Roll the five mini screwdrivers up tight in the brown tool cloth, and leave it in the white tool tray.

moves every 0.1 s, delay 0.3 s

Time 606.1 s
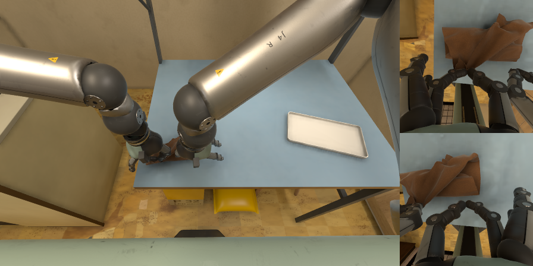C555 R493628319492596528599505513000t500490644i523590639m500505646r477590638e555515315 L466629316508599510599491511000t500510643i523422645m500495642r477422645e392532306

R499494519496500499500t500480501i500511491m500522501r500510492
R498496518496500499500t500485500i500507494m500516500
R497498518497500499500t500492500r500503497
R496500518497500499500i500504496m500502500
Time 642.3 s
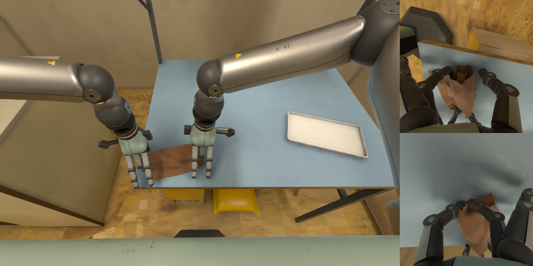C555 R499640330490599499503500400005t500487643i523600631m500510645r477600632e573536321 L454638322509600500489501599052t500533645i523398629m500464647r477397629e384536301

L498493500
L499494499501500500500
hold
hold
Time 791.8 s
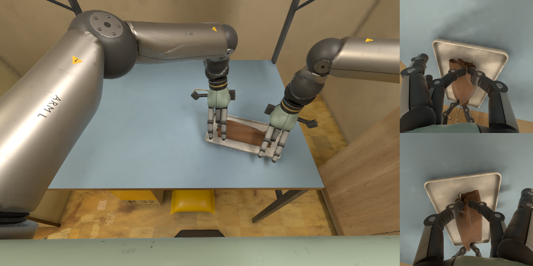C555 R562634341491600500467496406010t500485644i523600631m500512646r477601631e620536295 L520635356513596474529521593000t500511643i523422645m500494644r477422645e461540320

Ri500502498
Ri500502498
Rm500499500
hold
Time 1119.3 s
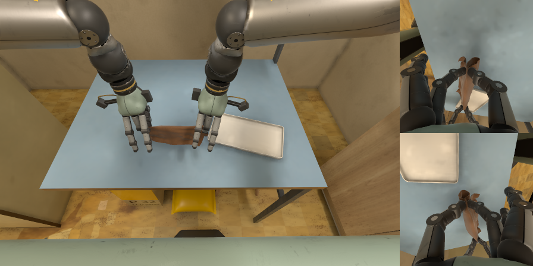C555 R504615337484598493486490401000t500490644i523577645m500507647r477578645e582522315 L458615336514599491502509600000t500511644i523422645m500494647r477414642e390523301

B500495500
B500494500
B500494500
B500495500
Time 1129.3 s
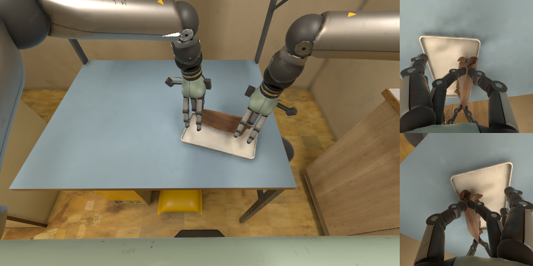C555 R544623349489599511455504411000t500490644i523577645m500507647r477578645e610528302 L500623363515599499531496595000t500511644i523422645m500494647r477414642e432527319

hold
hold
hold
hold
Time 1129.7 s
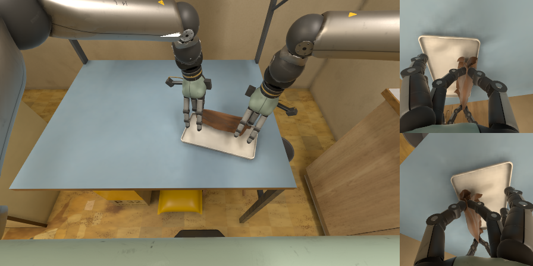C555 R544622349489599510454504411000t500490644i523577645m500507647r477578645e610528301 L500623363515599499531496595000t500511644i523422645m500494647r477414642e433527319

hold
hold
hold
hold
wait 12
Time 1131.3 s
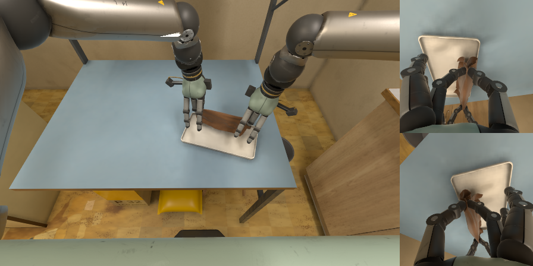C555 R544622349489599510454504411000t500490644i523577645m500507647r477578645e610528301 L500623363515599499531496595000t500511644i523422645m500494647r477414642e433527319

hold
hold
hold
hold
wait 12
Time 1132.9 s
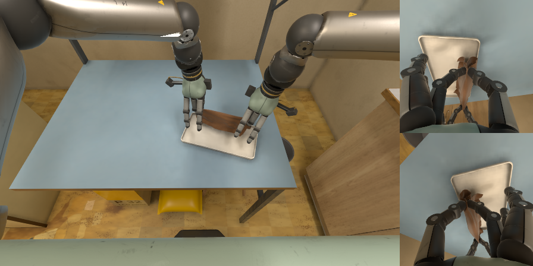C555 R544622349489599510454504411000t500490644i523577645m500507647r477578645e610528301 L500623363515599499531496595000t500511644i523422645m500494647r477414642e433527319

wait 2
R498503498 L496502498501500499500
R497507497 L494506498
R497509495 L495507497501500500500
R497508494 L496507495
R498506493 L496506494
R498505492 L496505493
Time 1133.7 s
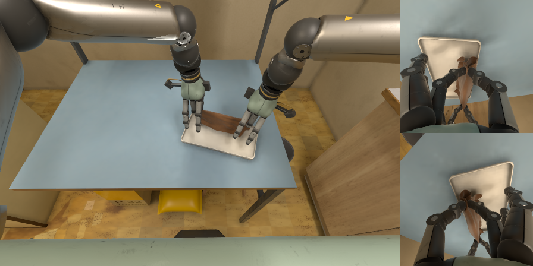C555 R543625349489599510454504411000t500491644i523577645m500507647r477578645e610529302 L499625362516599500531495595000t500511644i523422645m500494647r477414642e431528320

R497504491 L496504491
R497503491 L496503491
R498501494
L497499498
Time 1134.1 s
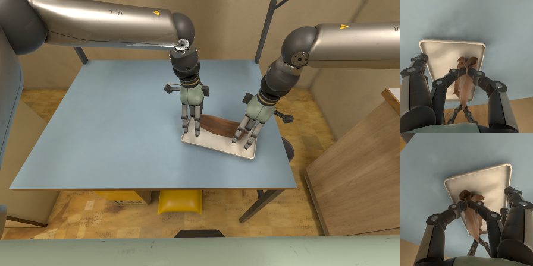C555 R543628346489599510454504411000t500491644i523577645m500507647r477578645e610531302 L498628360515599500532495595000t500511644i523422645m500494647r477414642e429529320

L498499499
hold
hold
hold
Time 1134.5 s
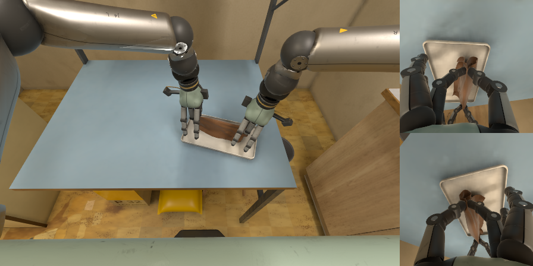C555 R542628345489599510454504411000t500491644i523577645m500507647r477578645e610531302 L498629358515599500531495595000t500511644i523422645m500494647r477414642e428530320

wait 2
R499496496499499500500 L497496497499500500500
R498493493 L496494493498500500500
R497492489499500500500e498494499 L495493489498500501500
R496494485498500500500 L494494485498500501500
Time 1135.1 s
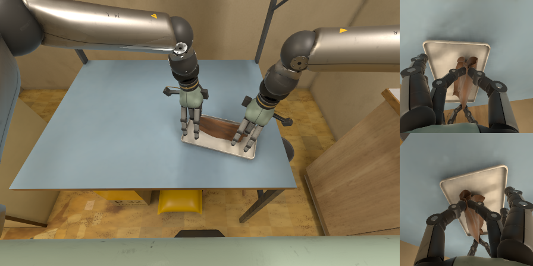C555 R542628344489599510454504411000t500491644i523577645m500507647r477578645e610531302 L498629358515599500531495595000t500511644i523422645m500494647r477414642e428530320

R495496482497499501500 L493496483497500501500
R495498482496499502500 L493498483496501501500
R496500485495500502500 L494500486495501502500
R497502489495499502500 L496501490496501502500
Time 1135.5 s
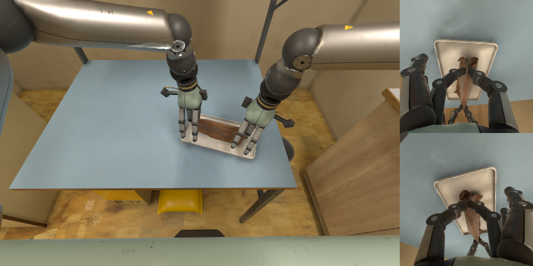C555 R541626340488599508455501411000t500491644i523577645m500507647r477578645e610529302 L496626353514599497532498595000t500511644i523422645m500494647r477414642e426528319

R499504494497499502500 L497504494497501501500
R500506497498500501500 L498505498497500501500
R500506500498500501500 L499506501497500501500
R501506503497499501500 L500506504498500501500
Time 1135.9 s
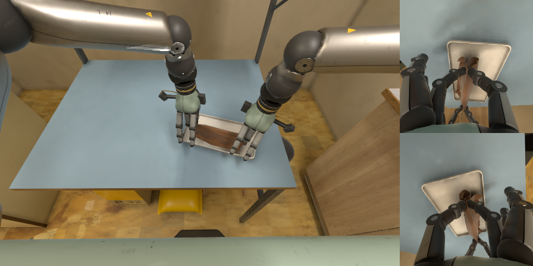C555 R539626334485599501456494410000t500491644i523577645m500507647r477578645e612530301 L495627348512599491533505594000t500511644i523422645m500494647r477414642e425528319

R502506506 L500506506498500501500
R503506507498500501500 L501505508498500501500
R503505508498500501500 L501505509498500501500
R502504507498500501500 L501504508498501500500
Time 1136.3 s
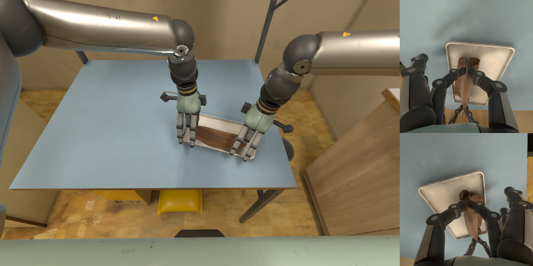C555 R539629335483599498457491410000t500491644i523577645m500507647r477578645e612532302 L495629349511599487533508594000t500511644i523422645m500494647r477414642e428530320

R501502504 L500502504
hold
hold
hold
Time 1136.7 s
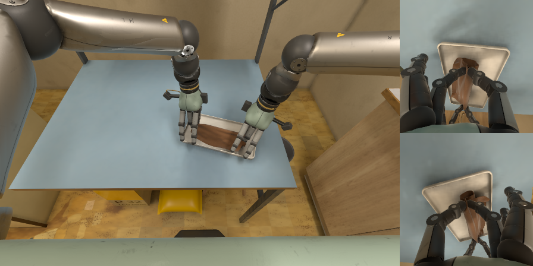C555 R540632339481598495457487411000t500491644i523577645m500507647r477578645e611534302 L496632353510598484534512593000t500511644i523422645m500494647r477414642e433532321

hold
hold
hold
hold
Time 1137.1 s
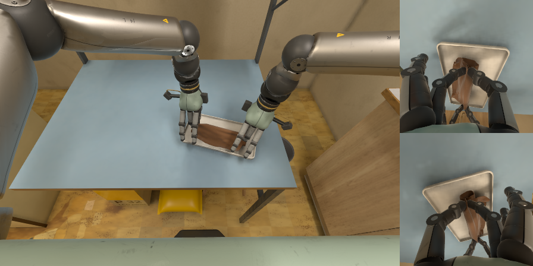C555 R541632339481598495457488411000t500491644i523577645m500507647r477578645e611534303 L496632353510598484534512593000t500511644i523422645m500494647r477414642e434532321

hold
hold
hold
hold
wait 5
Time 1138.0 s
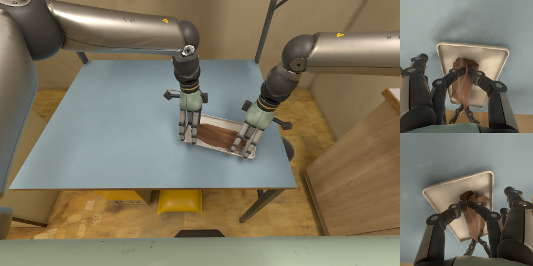C555 R541632339481598495457488411000t500491644i523577645m500507647r477578645e611534303 L496632353510598484534512593000t500511644i523422645m500494647r477414642e434532321

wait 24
R500502503499500500500 L498502503499500502500
R501504506498500501500 L499504507498500502500
R502505508497499501500 L500505509498500502500
R503504508498499501500 L501504509498500501500
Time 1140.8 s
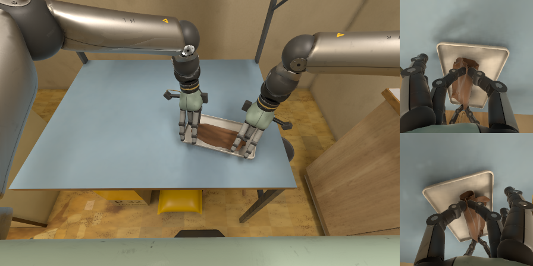C555 R541632339481598495457488411000t500491644i523577645m500507647r477578645e611534303 L496632353510598484534512593000t500511644i523422645m500494647r477414642e434532321

R502503507 L501504508
R502502506 L500503507
R501501503
hold
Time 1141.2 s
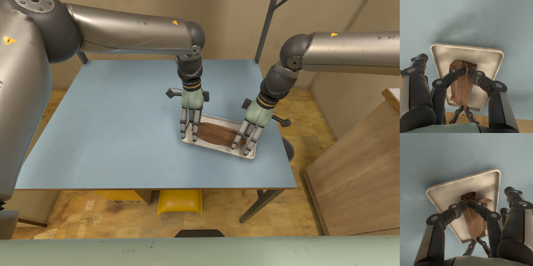C555 R541634342480598492458484411000t500491644i523577645m500507647r477578645e609535304 L497634356508598480534516593000t500511644i523422645m500494647r477414642e440534321

hold
hold
R500499499499500500500
R500498499500500499500 L498498500501500500500
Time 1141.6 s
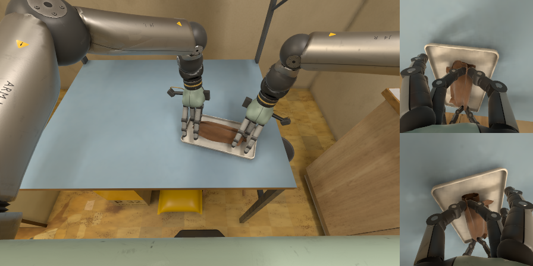C555 R542635345480598492458484411000t500491644i523577645m500507647r477578645e609536305 L498635358508598480534516593000t500511644i523422645m500494647r477414642e443535322

R499495498502501498500 L498495500503499499500
R499491498504501498500e498491499 L497491499505499498500
R499488498505501498500e501490497 L497489499506499498500
R500487499506501497500 L498487500506499498500
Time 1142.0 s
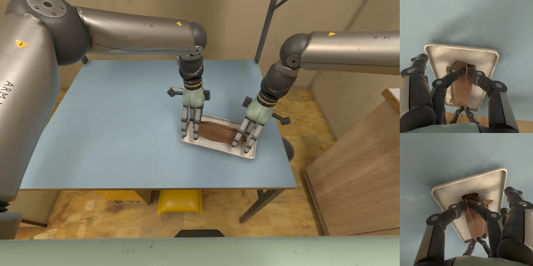C555 R542634345480598492458484411000t500491644i523577645m500507647r477578645e609536305 L498635358508598481534516593000t500511644i523422645m500494647r477414642e442535322

R501486501506501496500 L499485502507499498500
R501486504506501496500 L500485504507499498500e488488496
R501485506507502496500 L500485506508498497500
R502485509508502496500 L500485509509498497500
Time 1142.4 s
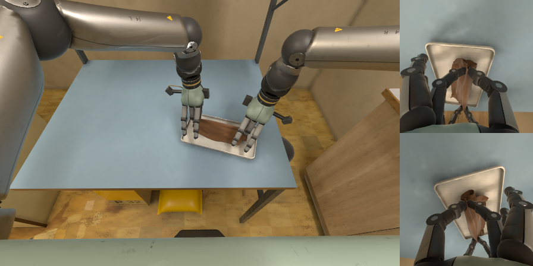C555 R542630345483599499456492411000t500491644i523577645m500507647r477578645e610532303 L498631359511599488533507594000t500511644i523422645m500494647r477414642e436532321

R503486513509501496500 L502486513509498497500
R504488517508501496500 L503487517508499498500
R506491520507501496500 L505490521508499498500
R507494522506501496500 L505493523507499498500
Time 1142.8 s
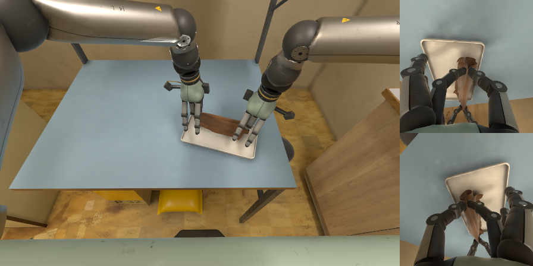C555 R543625348489599509454503411000t500491644i523577645m500507647r477578645e609528302 L499625362515599500531495595000t500511644i523422645m500494647r477414642e430527319

R507496523506501497500 L505496523506499498500
R506499521505501498500 L505499521505499498500
R506502517503500498500 L504502518504499499500
R504504513502500498500e493501505 L502504514
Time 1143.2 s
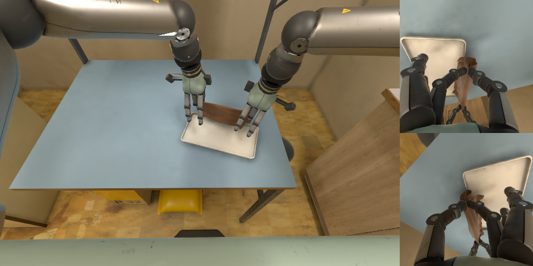C555 R546621357494598520453515413000t500491644i523577645m500507647r477578645e607526303 L501621371518598511529484594000t500511644i523422645m500494647r477414642e431526319

R503506509e493501505 L501505509
R501507504 L500506505
R501507500 L499507502
R500506499 L498506500
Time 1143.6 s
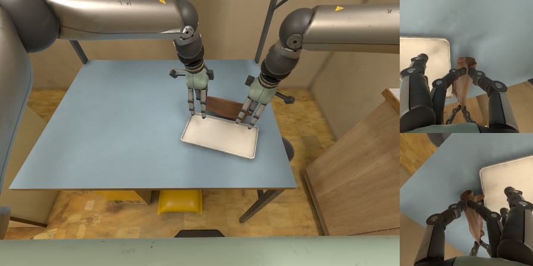C555 R548622365497597524453520414000t500491644i523577645m500507647r477578645e605527305 L504622379520597516528479594000t500511644i523422645m500494647r477414642e435529320

R500503499 L497503500
hold
hold
hold
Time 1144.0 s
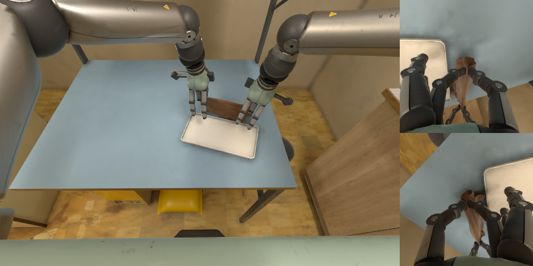C555 R549625366497597525453520414000t500491644i523577645m500507647r477578645e604528305 L504625380520597516528479594000t500511644i523422645m500494647r477414642e436531321

R500501498500500501500 L498501498500500500500
R500504498 L497503497499500500500
R499505496499500501500 L497504495498500500500
R498504493498500501500 L496505494498500500500
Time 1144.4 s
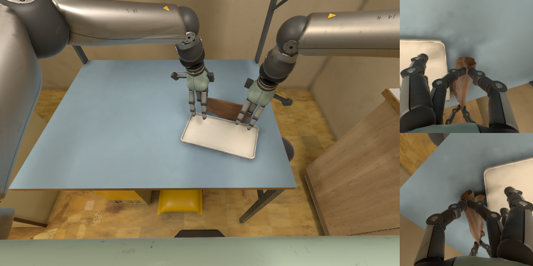C555 R549625366497597525453521414000t500491644i523577645m500507647r477578645e605528306 L504626380520597516528479593000t500511644i523422645m500494647r477414642e436531321

R497503491 L495504492
R497502490 L495502490
R497500489 L495499490
R497499489 L495498490
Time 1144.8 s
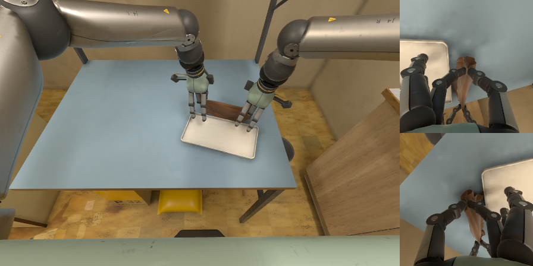C555 R548627365495597523453518414000t500491644i523577645m500507647r477578645e605530305 L504628379520597514529481594000t500511644i523422645m500494647r477414642e436532321

R497499491 L495498491
R498499492 L496499492
R499498494 L497498495
hold
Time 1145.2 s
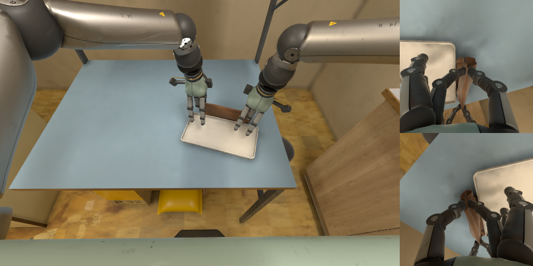C555 R547628361495597523453518414000t500491644i523577645m500507647r477578645e606530305 L503629375520597514529481594000t500511644i523422645m500494647r477414642e433532321

hold
L498499499
hold
hold
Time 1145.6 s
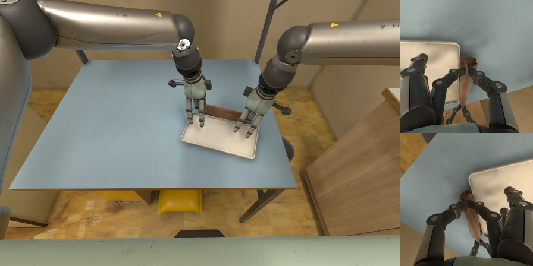C555 R546628359495597523453518414000t500491644i523577645m500507647r477578645e607530304 L502628373520597514529481594000t500511644i523422645m500494647r477414642e431532320

hold
hold
hold
hold
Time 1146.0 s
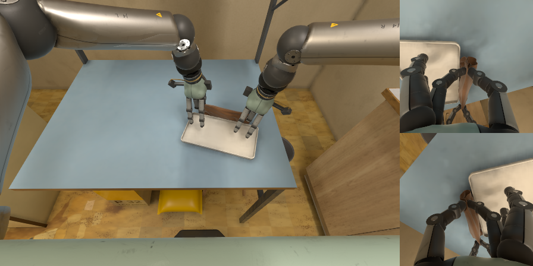C555 R547628359495597523453518414000t500491644i523577645m500507647r477578645e607530304 L502628373520597514529481594000t500511644i523422645m500494647r477414642e431532320

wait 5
R498499496 L497498496500500501500
R498498493499499500500 L496498493499500501500
R498497492 L496498492
R497498492499500501500 L496498492498500501500
R497499491498500501500 L496498492498501501500
R498500491497500501500 L496499492498501501500
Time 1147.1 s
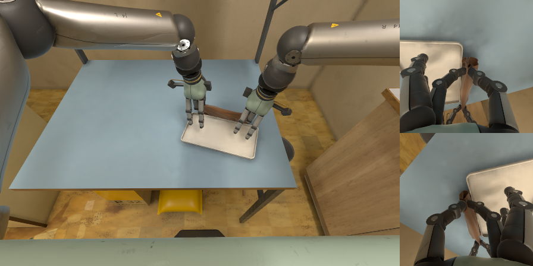C555 R546628358495597522454517413000t500491644i523577645m500507647r477578645e607530304 L502628371519597513529482594000t500511644i523422645m500494647r477414642e431531320

R497500491 L496500492498500501500
R497501491498499501500 L496501492498500501500
R498502491498499501500 L496501492498500500500
R498502492498500501500 L496501493498500500500
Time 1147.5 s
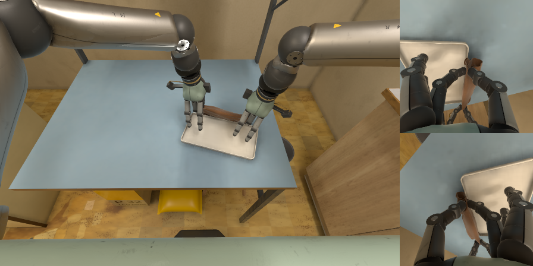C555 R545628354493598519453514413000t500491644i523577645m500507647r477578645e608530304 L501628368518598510530485594000t500511644i523422645m500494647r477414642e430531320

L497501495
hold
L498499499
hold
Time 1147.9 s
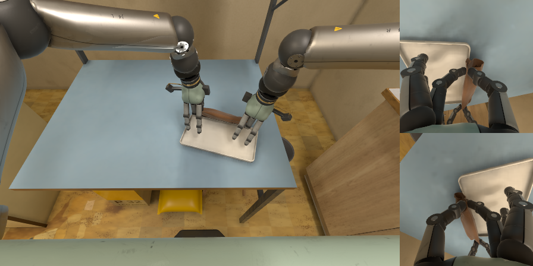C555 R544629352492598517454511412000t500491644i523577645m500507647r477578645e609531303 L500629365518598507530488595000t500511644i523422645m500494647r477414642e429531320

hold
hold
hold
hold
